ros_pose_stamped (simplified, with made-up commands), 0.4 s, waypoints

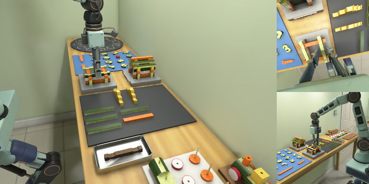R 444 129 87, 0 0 -100, 2 -100 0, 29. Base. Camera 342 -629 448, 32 79 -53, 94 -35 5
pose: {position: {x: 0.4436, y: 0.1292, z: 0.0871}, orientation: {x: 1.000, y: 0.010, z: 0.001, w: 0.002}}
gripper: {position: 0.0293}
base: {forward: 0.0000, left: 0.0000, turn_left: 0.000}

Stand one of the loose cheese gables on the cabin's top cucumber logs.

pose: {position: {x: 0.4493, y: 0.1189, z: 0.1121}, orientation: {x: 0.997, y: 0.073, z: -0.001, w: 0.005}}
base: {forward: 0.0001, left: -0.0001, turn_left: 0.000}
